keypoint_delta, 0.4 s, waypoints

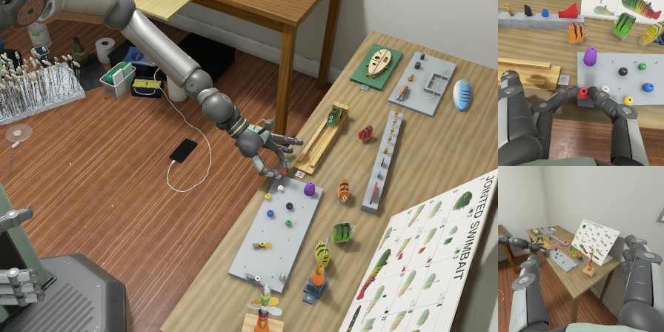R -308 661 417, 93 7 36, 37 -16 -92, 126, tips 0 -75 145, 23 74 147, 0 74 147, -23 74 147. L 114 1037 909, 73 58 -37, -45 0 -89, 12, tips 0 19 145, 23 -94 137, 0 -10 146, -23 -90 139. Base. Camera 1075, 2 75 66, 100 -3 0

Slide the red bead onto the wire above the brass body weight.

R499500500501500501501500501 L509438455504499509494499489t500493498i500504503m500508497r500499500 B500500500
